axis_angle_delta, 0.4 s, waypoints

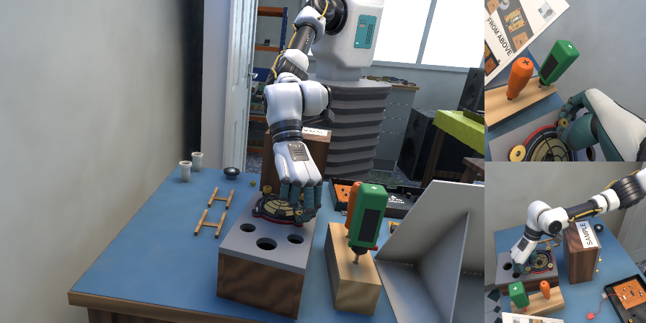R 545 -584 137, 1 0 -100, 99 -16 1, 13, tips 16 35 123, 24 63 125, 7 63 125, -10 41 61, -21 40 55. Base. Camera 986 -962 456, -82 45 -36, 46 89 7

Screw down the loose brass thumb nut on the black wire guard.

position: -0.1 -0.1 -0.2; rotation: 0.00 0.03 -1.00 23.3; gripper: 0.0; thumb: 0.0 1.3 -0.4; index: -0.1 -0.8 -0.2; middle: -0.1 -0.8 -0.3; ring: 0.0 0.0 -0.1; little: 0.1 0.0 0.0
base: 0.0 0.0 0.0
